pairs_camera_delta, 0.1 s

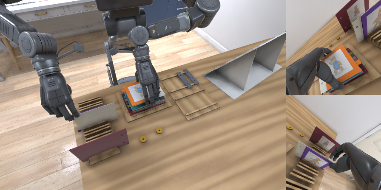R -230 58 497, 6 71 70, 39 63 -67, 10, tips 15 34 124, 24 59 125, 6 59 125, -10 41 66, -21 39 60. L 1 -16 650, -2 61 79, -35 -74 57, 96, tips 16 16 120, 21 -112 121, 4 -118 121, -12 -108 121, -28 -103 103. Base. Camera 556, 0 -62 -79

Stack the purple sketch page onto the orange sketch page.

R: position x=+1 y=+7 z=+10 rotation rx=+0.0 ry=+0.1 rz=+0.0 grip=-1 thumb thumb_x=+0 thumb_y=+0 thumb_z=-1 index index_x=+0 index_y=+0 index_z=+0 middle middle_x=+0 middle_y=+0 middle_z=+0 ring ring_x=+0 ring_y=+0 ring_z=+0 little little_x=+0 little_y=+0 little_z=+0 | L: position x=+1 y=+3 z=+5 rotation rx=+0.0 ry=+0.0 rz=-0.1 thumb thumb_x=-2 thumb_y=-5 thumb_z=+1 index index_x=+0 index_y=+5 index_z=+2 middle middle_x=+0 middle_y=+0 middle_z=+0 ring ring_x=+0 ring_y=+3 ring_z=+1 | base forward=+0 left=+0 turn_left=+0.0
